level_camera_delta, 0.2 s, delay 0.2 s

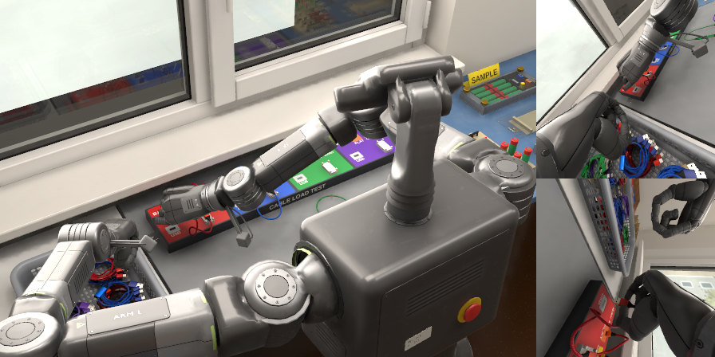R -212 1086 1094, -42 69 59, -87 -12 -48, 4, tips 19 33 107, 18 59 108, 6 45 62, -10 43 56, -23 42 51. L -266 1043 926, 9 99 11, -7 11 -99, 0, tips 17 -41 104, 20 -51 106, 7 -44 64, -10 -42 57, -22 -42 52. Base. Camera 1160, 0 67 75, 100 0 0

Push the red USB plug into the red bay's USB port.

R494519508502499501496t502523484i506476483m500501499r500501498l501500499 L500501500t500502501i500499500m500500502r500501502l501501501 B500500500
